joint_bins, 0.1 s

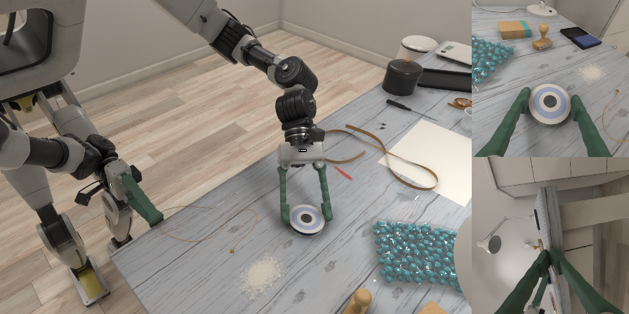R joints 97 -18 -146 90 9 -111 43, 498 68 3, 98 5 -17, -17 -1 -98, 0. L joints 56 39 -21 83 -47 -12 -139, 724 312 21, 64 -51 -58, -62 -78 0, 75. Torso joints 388. Camera 961 -105 597, -56 50 -67, 67 74 0

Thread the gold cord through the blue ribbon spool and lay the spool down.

130 129 130 131 128 127 127 0 128 128 128 128 128 128 128 135 128
